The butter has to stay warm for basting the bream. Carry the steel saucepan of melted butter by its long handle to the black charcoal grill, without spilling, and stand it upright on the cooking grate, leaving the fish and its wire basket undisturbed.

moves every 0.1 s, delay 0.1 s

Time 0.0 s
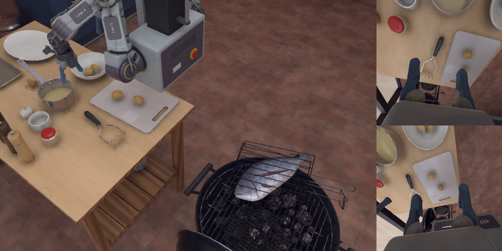C550 R411701556500600500560500580072e466641577 L382721501500600500560500580072e434632503

hold
B500500497
B500500488
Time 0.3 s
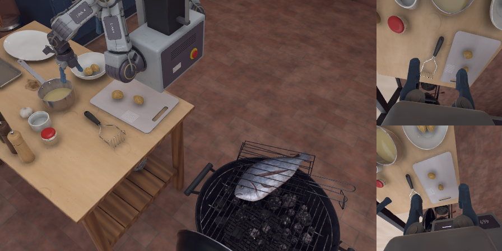C550 R412701556500600500560500580072e466641577 L381721501500600500560500580072e434632503

B500500475
B500500463
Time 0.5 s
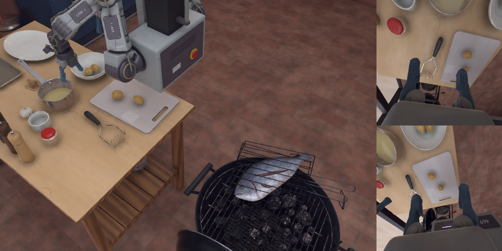C550 R413701558500600500563500578072e468641578 L381721504500600500563500578072e434632505

B500500452
B500500443
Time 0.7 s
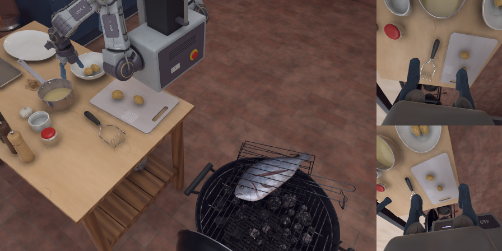C550 R416701563500600500568500574072e472641579 L380721511500600500568500574072e433632508

B500500435
B500500429
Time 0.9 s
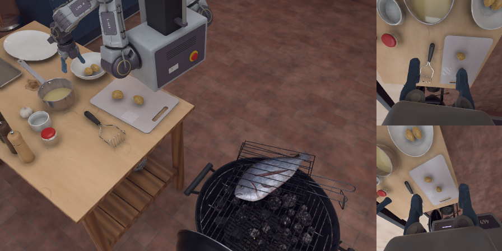C550 R420701569500600500574500567072e478641579 L380721521500600500574500567072e432632512

B500500424
B500500422
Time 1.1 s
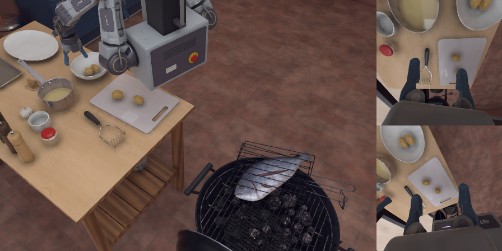C550 R424701573500600500580500560072e481641579 L380721529500600500580500560072e431632515

B500500422
B500500424
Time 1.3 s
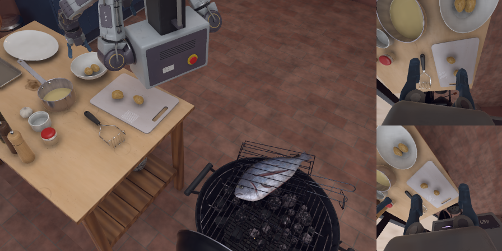C550 R433701581500600500588500548072e492641578 L383721544500600500588500548072e432632524

B500500428
B500500434
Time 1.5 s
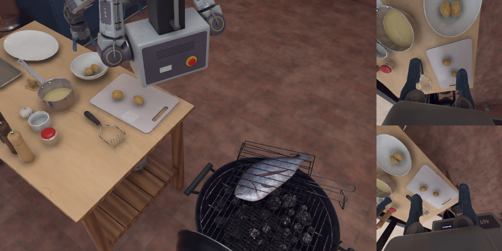C550 R438701585500600500591500541072e495641577 L385721552500600500591500540072e432632526

B500500442
B500500451
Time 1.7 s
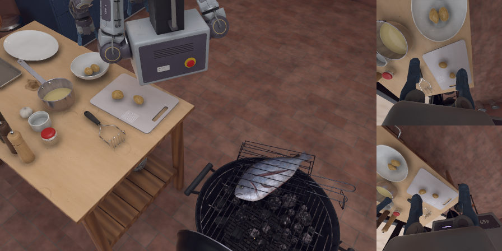C550 R446701589500600500595500530072e503641575 L390721563500600500596500530072e433632533

B500500461
B500500473
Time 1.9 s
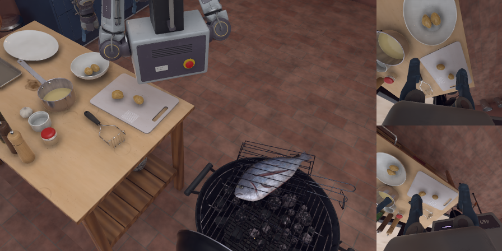C550 R450701591500600500597500525072e505641574 L392721567500600500597500525072e434632535

B500500486
hold
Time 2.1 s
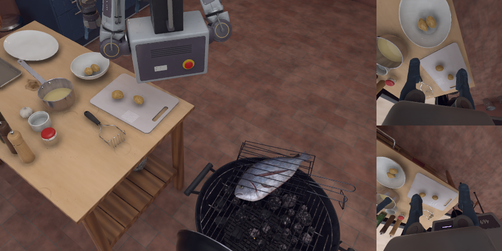C550 R453701592500600500598500521072e508641572 L394721570500600500598500521072e435632537

hold
hold
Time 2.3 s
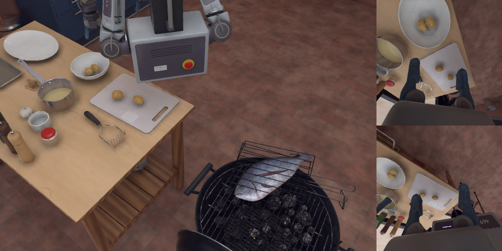C550 R452701592500600500598500521072e508641572 L394721570500600500598500521072e435632537

hold
L488503496499498500484
L475506491499496499500
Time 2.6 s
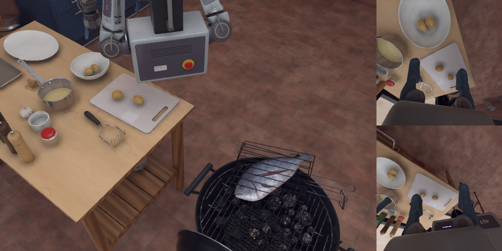C550 R452701592500600500598500521072e508641572 L394721570500600500598500521072e435632537

L459511485498492498500
L449514481497489498500
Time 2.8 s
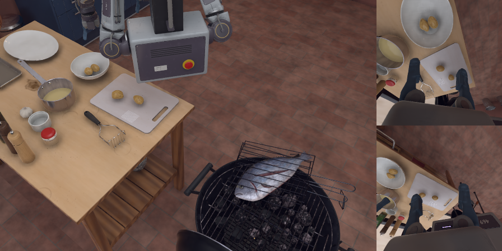C550 R452701592500600500598500521072e508641572 L389723568501600499597499524070e428632539

L442517478495486498500
L441518477494484498500
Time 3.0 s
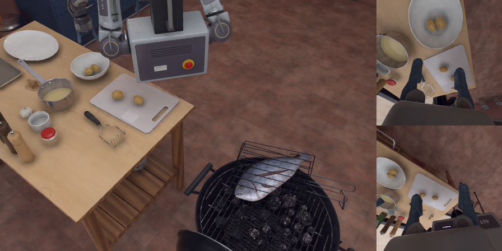C550 R452701592500600500598500521072e508641572 L379725565503600497595498531056e419633542

L441520476494482497500
L441521476494481498500
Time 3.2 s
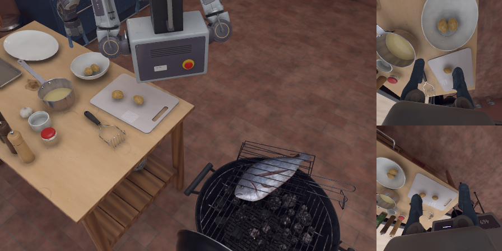C550 R452701592500600500598500521072e508641572 L369728561506600494591497541056e409636545

L441523477494481497500
L442524478494481497500
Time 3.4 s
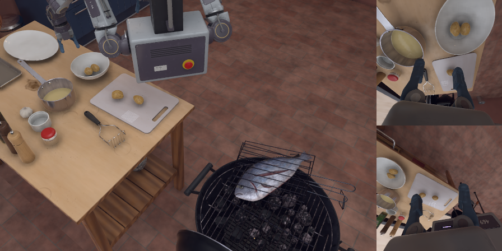C550 R452701592500600500598500521072e508641572 L358732557509599491586497551056e398640545

L443526478493481497500
L444527478493481498500
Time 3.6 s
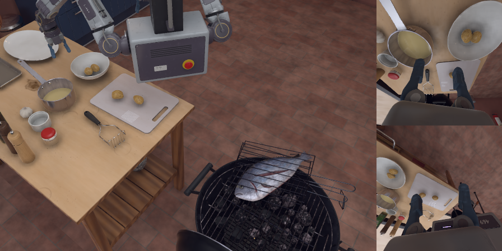C550 R452701592500600500598500521072e508641573 L350735554512599489581496559056e393643545

L445530479494482498500
L448532480495483498500
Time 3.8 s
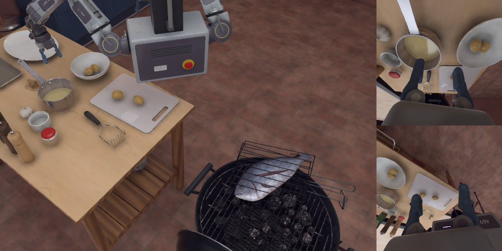C550 R452701592500600500598500521072e508641572 L338741549517598486572498570056e379653543

L456530484497487499500
L467525487498492500500
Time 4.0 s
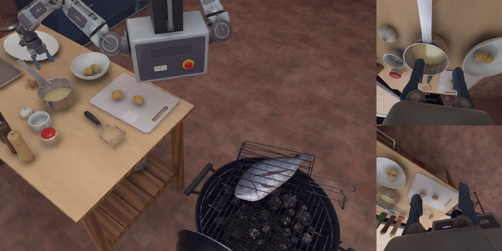C550 R452701592500600500598500521072e508641572 L329747546520597485564499577056e371662540

L481516493499496501500
hold
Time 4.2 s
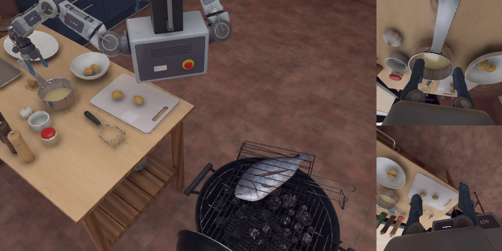C550 R452701592500600500598500521072e508641572 L323751543521596484561499579056e368667539

hold
hold
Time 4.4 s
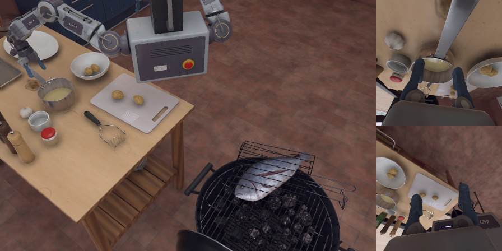C550 R452701592500600500598500521072e508641572 L322752543521596484560500580056e367668539

hold
L494510505
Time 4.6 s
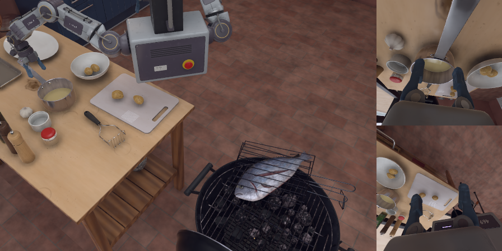C550 R452701592500600500598500521072e508641572 L322752543521597484560500580056e367668539

L490521509
L488534510
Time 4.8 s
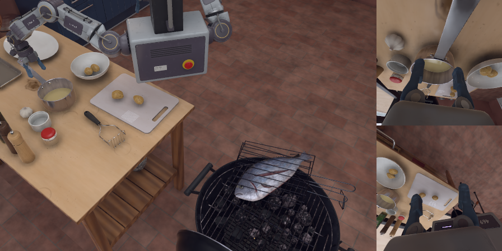C550 R452701592500600500598500521072e508641572 L322753543520597484560500580056e367668539

L490539508
L493535505
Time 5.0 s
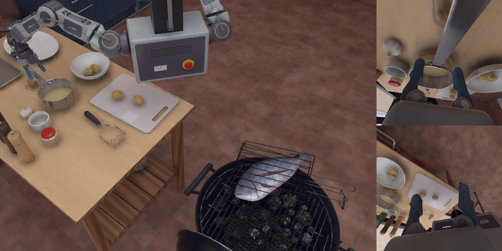C550 R452701592500600500598500521072e508641572 L319760546521596484560500580056e364679539

L496527503501500500460
L498516501501500500460
